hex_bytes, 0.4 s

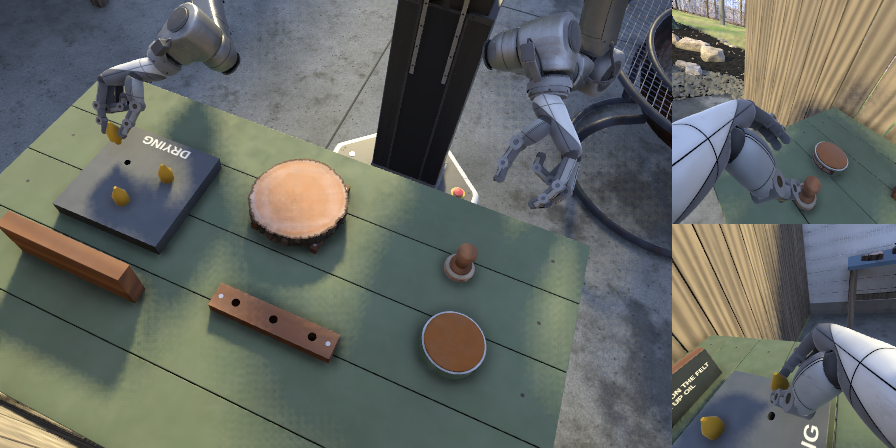R -385 701 641, -23 69 -68, -95 0 31, 8, tips 16 34 134, 17 68 135, 7 49 68, -12 47 60. L 317 617 465, -52 70 -49, -69 0 73, 52, tips 13 -17 134, 26 -85 136, 7 -85 135, -11 -43 71. Base. Camera 791, 4 85 53, 100 -4 0

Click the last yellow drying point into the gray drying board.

8027AC85280C7F280CFFF800800800800800800800800800800800800800800800800800800809800800800800800800800800800800800800800800800
